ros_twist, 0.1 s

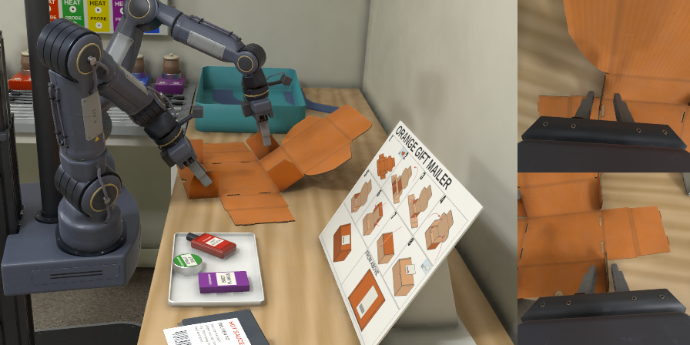R 327 -112 53, 60 1 -80, 1 -100 -1, 28. L 527 109 67, 21 0 -98, 1 -100 0, 36. Base. Camera 83 -1623 677, 22 90 -37, 97 -23 3

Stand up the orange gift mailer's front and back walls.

right_twist: {linear: {x: 0.002, y: -0.003, z: 0.004}, angular: {x: 0.04, y: -0.12, z: 0.07}}
right_gripper: {position: 0.028}
left_twist: {linear: {x: 0.000, y: 0.000, z: 0.000}, angular: {x: 0.00, y: 0.00, z: 0.00}}
left_gripper: {position: 0.036}
cmd_vel: {linear: {x: 0.000, y: 0.000}, angular: {z: 0.00}}
